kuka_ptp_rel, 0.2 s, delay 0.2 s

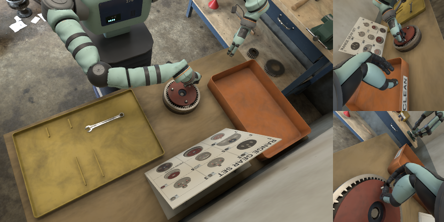R joints 88 14 -67 73 106 -66 1, 465 175 66, 0 0 -100, 2 100 0, 3, tips 15 27 90, 15 49 92, 6 36 58. L joints 53 112 -49 110 149 -59 -29, 430 387 168, 1 0 -100, -64 77 0, 20, tips 12 -23 104, 20 -55 106, 6 -56 105. Torso joints 226. Base. Camera 828 -257 890, -32 29 -90, 47 88 12

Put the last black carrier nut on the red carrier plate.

R: PTP_REL {A1 -0.07, A2 0.27, A3 0.03, A4 0.31, A5 0.02, A6 -0.05, A7 0.05}
R: GRIP(0.2)
